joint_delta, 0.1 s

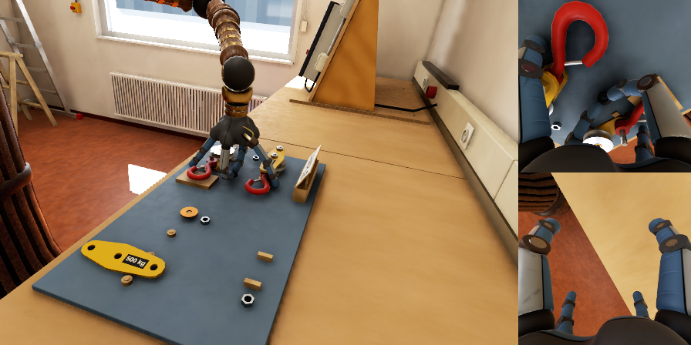R joints 1 98 86 119 82 90 139, 353 -670 1252, 1 -1 -100, 17 -99 1, 195, tips 0 -110 179, 109 0 179, 0 109 179, -109 0 179. L joints 44 86 -113 109 -102 70 -32, 613 179 984, 0 1 -100, -18 -98 -1, 20, tips 0 20 163, 127 0 171, 0 -20 163, -129 0 171. Torso joints 491. Base. Camera 771 -603 1416, -9 88 -47, 99 15 8

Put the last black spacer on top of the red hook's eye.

R500500500501500500499500m500500500 L510525520525522513500486t500496498i492500504m500506496r500500500 B500500500
